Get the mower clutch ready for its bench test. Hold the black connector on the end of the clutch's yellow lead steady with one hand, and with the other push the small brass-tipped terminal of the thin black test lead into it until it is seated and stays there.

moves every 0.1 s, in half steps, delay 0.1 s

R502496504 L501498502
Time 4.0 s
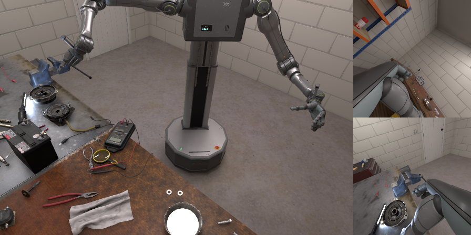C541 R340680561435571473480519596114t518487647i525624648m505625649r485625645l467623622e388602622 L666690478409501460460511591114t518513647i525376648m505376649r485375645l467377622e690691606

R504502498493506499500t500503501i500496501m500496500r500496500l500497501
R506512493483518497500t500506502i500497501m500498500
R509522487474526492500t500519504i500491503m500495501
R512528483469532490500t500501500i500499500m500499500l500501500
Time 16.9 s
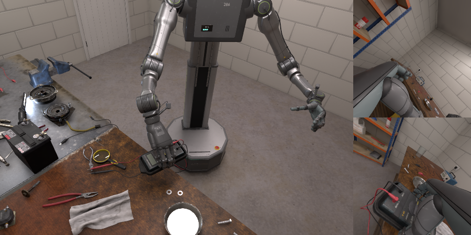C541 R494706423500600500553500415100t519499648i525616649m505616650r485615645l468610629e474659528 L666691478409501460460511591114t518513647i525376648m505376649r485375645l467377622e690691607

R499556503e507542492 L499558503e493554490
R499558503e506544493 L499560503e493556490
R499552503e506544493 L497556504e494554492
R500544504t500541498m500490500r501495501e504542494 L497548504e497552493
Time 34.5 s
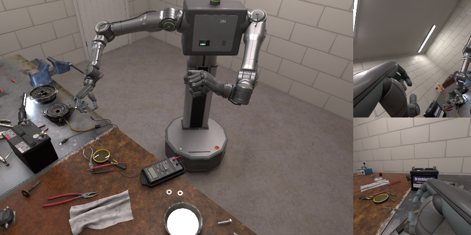C541 R388718504535574443436476427012t520534628i521577630m507551588r488548579l474547571e391654633 L515648470412546504545588484012t520466628i521423629m507448589r488452578l475453571e603675533

R496530575532514492500
R498526567527510492500
R502520556523508493500
R503514545518506496500
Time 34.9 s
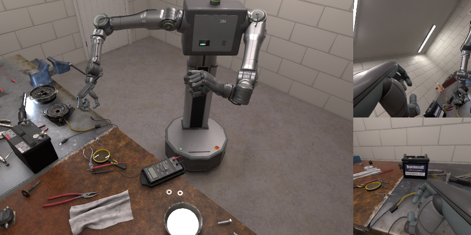C541 R386725516535582455428492431012t520534628i521577630m507551588r488548579l474547571e390645635 L515649470412547504545588484012t520466628i521423629m507448589r488452578l475453571e603675533

R505508533513504499500
hold
R505498511
R503496507502500499500
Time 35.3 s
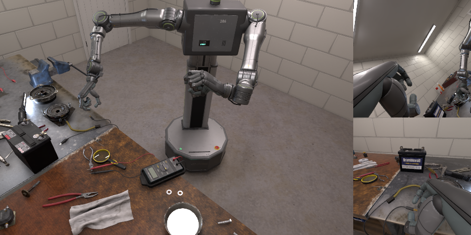C541 R386728522536585460426499432012t520534628i521577630m507551588r488548579l474547571e389641636 L515649470412547504545588484012t520466628i521423629m507448589r488452578l475453571e603675533

hold
hold
hold
R497514495
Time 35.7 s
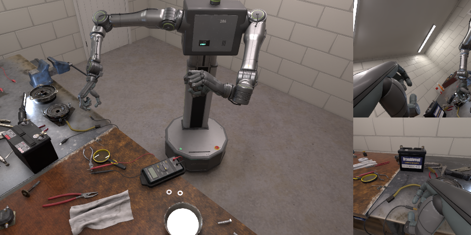C541 R386728522536585461426500432012t520534628i521577630m507551588r488548579l474547571e389640636 L515649470412547504545588484012t520466628i521423629m507448589r488452578l475453571e603675533

R493532486500498500500
R489548476500496500500
R488552475
R491542480498496501500
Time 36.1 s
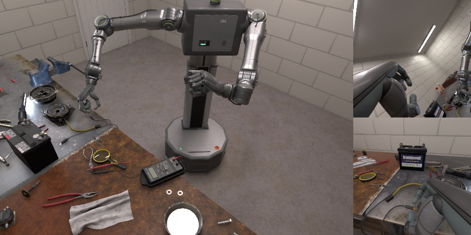C541 R385733520537585462427501432012t520534628i521577630m507551588r488548579l474547571e391650636 L516648470412547504545588484012t520466628i521423629m507448589r488452578l475453571e603675533

R497528488
R499518494
R498514496
R498514496
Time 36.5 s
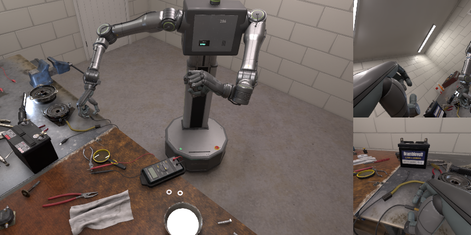C541 R383739517537585462428500430012t520534628i521577630m507551588r488548579l474547571e393661635 L515649470412547504545588484012t520466628i521423629m507448589r488452578l475453571e603675533

R498512496
R499508498
hold
hold
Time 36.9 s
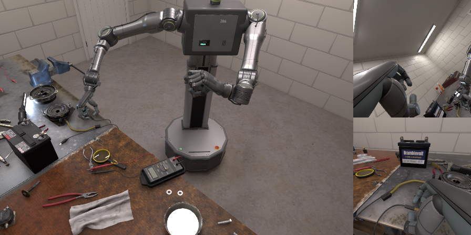C541 R383741516537585462429500430012t521534627i521576629m507551588r488548579l474547571e394664634 L516648470412546504545588484012t520466628i521423629m507448589r488452578l475453571e603675533

Rt499501501
Ri499502501
hold
R501504502
R499500503
R501498502t499503501i500498501
R502496504t499505500i500496501
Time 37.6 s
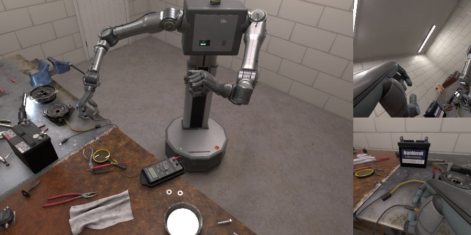C541 R383741516537585462428500430011t521535628i521576629m507551588r488548579l474547571e394664634 L516648470412546504545588484012t520466628i521423629m507448589r488452578l475453571e603675533

hold
Ri501495500
Ri501495500
Rt500501500i501495500
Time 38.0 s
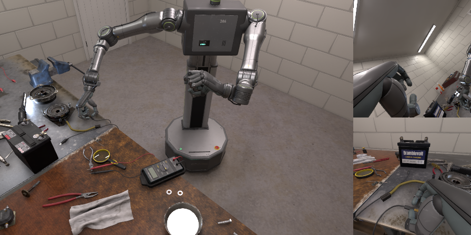C541 R383741516537585462428500430004t521540628i522572630m507551588r488548579l474547571e394663634 L515648470412547504545588484012t520466628i521423629m507448589r488452578l475453571e603675533

R502498504t500502500i500495500
Rt500503500i500495500
Rt500504500i501495500
Rt500504500i501495500
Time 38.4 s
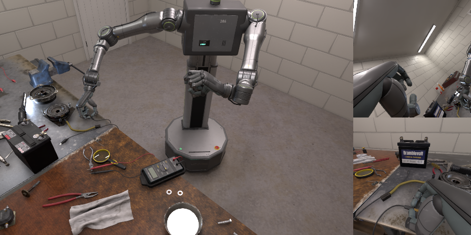C541 R382741516537585462428500430000t521542628i522566630m507551588r488548579l474547571e394663634 L515648470412547504545588484012t520466628i521423629m507448589r488452578l475453571e603675533

Rt500500499i500499499
Rt500502498i500497497m500501498r500500498l501500498
Rt500503498m501500496r500500496l501500497
Ri500497499
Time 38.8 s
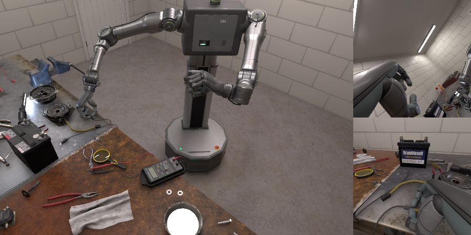C541 R382741516537585462428500430000t521542627i522565630m507552587r488548577l475547570e394663634 L515649470412547504545588484012t520466628i521423629m507448589r488452578l475453571e603675533

Rt500502500m500500496r500500496l500500497
Rm500500497r500501497l500500497
R504498503l500501498
Rm500500499
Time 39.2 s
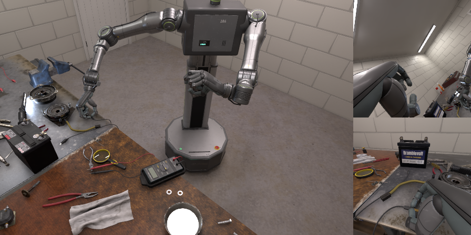C541 R382741516537585462428500430000t521542628i522565630m508552582r488548573l474547566e394663634 L515648470412547504545588484012t520466628i521423629m507448589r488452578l475453571e603675533

Rt500504499i501496498m500501499r500501499
R504492503t500506497i501494496m500501497r500501498l500500498
R504486503t501508497i502492496m500500496r500501497l500501497
R503476501t500506497i501493496m500500496r500501497
R503468501t501504498i501496497m500501497r500501497l501501497
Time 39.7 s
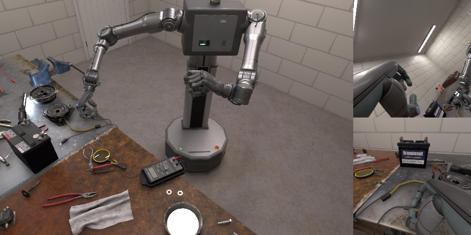C541 R383740516537585462428500430000t521543628i523565630m508552578r488549570l474549563e394663634 L515649470412547504545588484012t520466628i521423629m507448589r488452578l475453571e603675533

R504458503t500503499l501500499
R505452502i501496498m499500500
R505460502m500500501r500500501
Rl500500501
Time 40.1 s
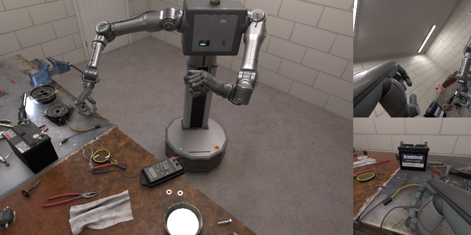C541 R382734516537585462428500430000t521543628i522565630m507553576r488550568l475549562e392656634 L515648470412547504545588484012t520466628i521423629m507448589r488452578l475453571e603675533

hold
hold
hold
R527474501499498498500
R552454498497496495500
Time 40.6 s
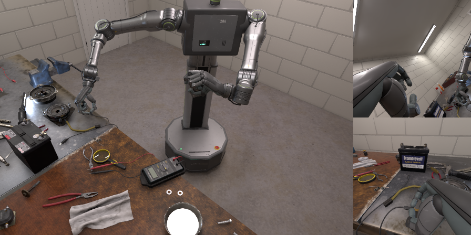C541 R383732516537585462428500430000t521543628i522565631m508553577r488550569l474549563e391653633 L515649470412547504545588484012t520466628i521423629m507448589r488452578l475453571e603675533

R573438495497492493500
R582436492498492490500
R587442488497492488500
R592450483497492488500
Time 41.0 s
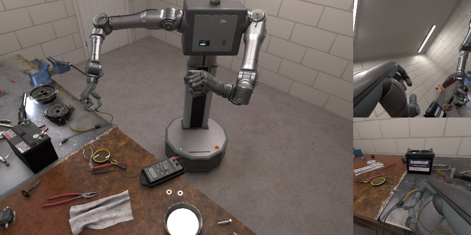C541 R394723514542582462431502428000t521543628i522565631m508553577r488550569l474549563e389644632 L516648470412546504545588484012t520466628i521423629m507448589r488452578l475453571e603675533

R601458479494490487500i501495497
R611462472493488486500t501504498m500500499r499501499l500500499
R619468466493488486500
R623472462493488486500r500501498
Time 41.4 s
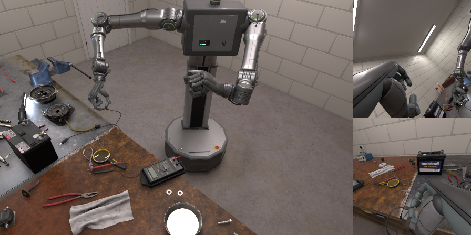C541 R411716510550578462435505424000t521543628i523565630m508553576r488550568l474549562e389641630 L515649470412547504545588484012t520466628i521423629m507448589r488452578l475453571e603675533

R623476460495488485500
R622480458494488483500m500500499
R622480458494488483500t501505498i501494496l501501499
R624482457492488484500t501506498i501493496
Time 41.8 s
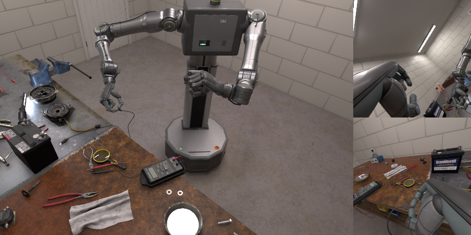C541 R428713503558573463440507420000t521543628i523565630m508553576r488551567l474549561e391655626 L515648470412547504545588484012t520466628i521423629m507448589r488452578l475453571e603675533

R624480457493488486500t500504499i500495497
R624482457493488486500t500503499i500496497m500500501l500500501
R623482455493488486500r499500501l500499501
R621482456493488486500
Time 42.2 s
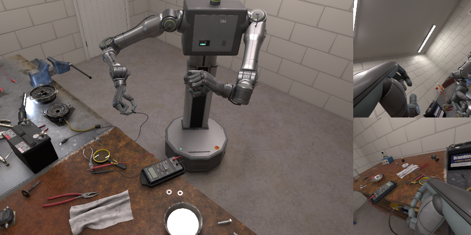C541 R452710495568565465447510416000t521543628i522565630m508553576r488551567l474550561e398676619 L515648470412547504545588484012t520466628i521423629m507448589r488452578l475453571e603675533

R621482456493488486500m500500501r500499501l501499501
R621482456493488486500
R623482455495488485500m500500501
R615482459495488485500
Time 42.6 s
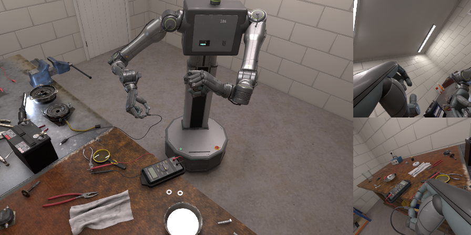C541 R472707487575558468454511412000t521543628i522565630m508553576r488550568l474549562e411695608 L515649470412547504545588484012t520466628i521423629m507448589r488452578l475453571e603675533

R584486472
hold
R514494498
R504496503
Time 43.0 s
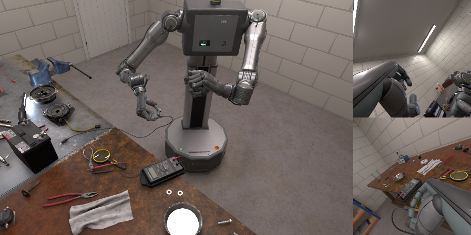C541 R485705483579553470459512410000t521543628i522565630m508553577r488550568l474549562e424706598 L516649470412547504545588484012t520466628i521423629m507448589r488452578l475453571e602675533

hold
hold
hold
hold
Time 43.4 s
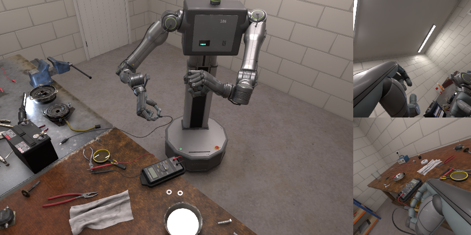C541 R485705483580553470459512410000t521543628i522565630m508553577r488550568l474549562e424707598 L515649470412547504545588484012t520466628i521423629m507448589r488452578l475453571e602675533

R501498502
hold
hold
R503498501
hold
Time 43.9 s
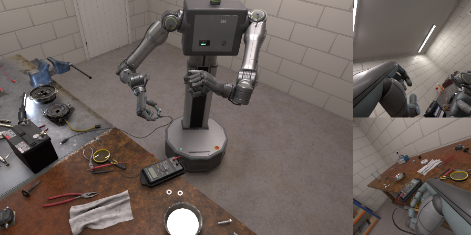C541 R485705483580553470459512410000t521543628i522565630m508553577r488550568l474549562e424707598 L515648470412547504545588484012t520466628i521423629m507448589r488452578l475453571e602675533

L504500503
Re499504494 L504504503e500498496
R502496504e494506492 L504510503e500504496
Re490508489 L502516504e500512496
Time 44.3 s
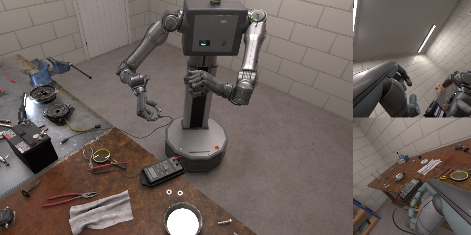C541 R485706482580553470459512410000t521543628i522565630m508553577r488550568l474549562e424707597 L515649470412547504545588484012t520466628i521423629m507448589r488452578l475453571e602675533

Re490510487 L502520504e498516496
Re488512484 L502526504e498522496
Re485514483 L503530505e500526496
Re483516482 L503536505e500532496
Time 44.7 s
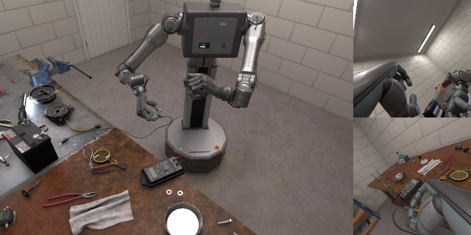C541 R485705483580553470459512410000t521543628i522565630m508553577r488550568l474549562e422708596 L515653470412547504545588484012t520466628i521423629m507448589r488452578l475453571e602679533

Re482516480 L502540504e500536496
R501496502e478516477 L504544503e500538496
Re477516475 L504546503e500542496
Re477516475 L504548503e500544496
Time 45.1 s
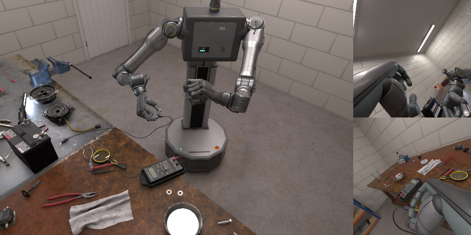C541 R485705483580553470459512410000t521543628i522565630m508553577r488550568l474549562e419711593 L515660470412547504545588484012t520466628i521423629m507448589r488452578l475453571e602686533

Re477516475 L502552504e498546496
Re479516474 L502554504e498546496
Re480516476 L502556504e499548498
Re480514476 L502556504e499548498
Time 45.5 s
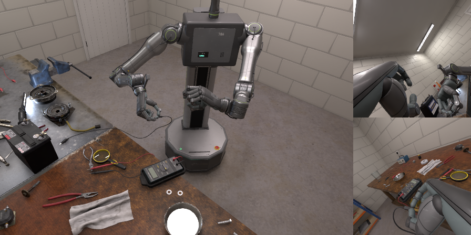C541 R485705483580553470459512410000t521543628i522565630m508553577r488550568l474549562e415713590 L515670470412547504545588484012t520466628i521423629m507448589r488452578l475453571e602694533

Re480514476 L503556505e499548498
Re483514477 L503554505e499546498
Re483514479 L504548503e500544496
Re483512477 L504548503e500544496
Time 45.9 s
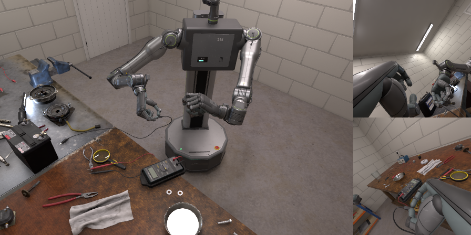C541 R485705482579553470459512410000t521543628i522565630m508553577r488550568l474549562e411715586 L515679470412547504545588484012t520466628i521423629m507448589r488452578l475453571e602704533

Re484514476 L504548503e500544496
Re485512478 L502548504e500544496
Re488512479 L502546504e498542496
Re489512481 L502542504e500540496
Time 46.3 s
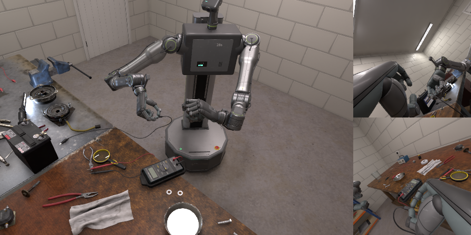C541 R485705482579553470459512410000t521543628i522565630m508553577r488550568l474549562e408716583 L516688470412547504545588484012t520466628i521423629m507448589r488452578l475453571e602712533

Re489514481 L502538504e499538494
Re490514483 L502534504e499536494
R504498503e492514484 L504530503e499530494
Re496512486 L504524503e500524496
